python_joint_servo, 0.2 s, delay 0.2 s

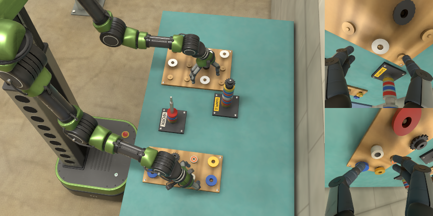R joints 14 11 78 2 -49 -138, 622 -289 62, 23 41 -88, -70 70 14, 62, tips 0 -40 146, 12 39 147, -12 39 147. L joints 0 14 76 -10 -51 -148, 624 216 55, 4 -17 -98, 90 43 -4, 111, tips 0 65 146, 12 -64 147, -12 -64 147. Torso joints 764. Base. Camera 672 -815 1604, -13 47 -87, 99 16 -6
right.servo_j([0.247, 0.195, 1.361, 0.029, -0.857, -2.413])
right.gripper.move(0.062)
right.move_thumb(0.000, -0.040, 0.146)
right.move_index(0.012, 0.039, 0.147)
right.move_middle(-0.012, 0.039, 0.147)
left.servo_j([0.008, 0.240, 1.322, -0.178, -0.898, -2.580])
left.gripper.move(0.111)
left.move_thumb(0.000, 0.065, 0.146)
left.move_index(0.012, -0.064, 0.147)
left.move_middle(-0.012, -0.064, 0.147)
torso.move(0.764)
base.move(0.000, 0.000, 0.000)

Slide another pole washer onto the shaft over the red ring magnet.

right.move_middle(-0.012, 0.039, 0.146)
left.servo_j([0.043, 0.213, 1.347, -0.144, -0.871, -2.456])
left.gripper.move(0.081)
left.move_thumb(0.000, 0.049, 0.146)
left.move_index(0.012, -0.046, 0.146)
left.move_middle(-0.012, -0.046, 0.147)
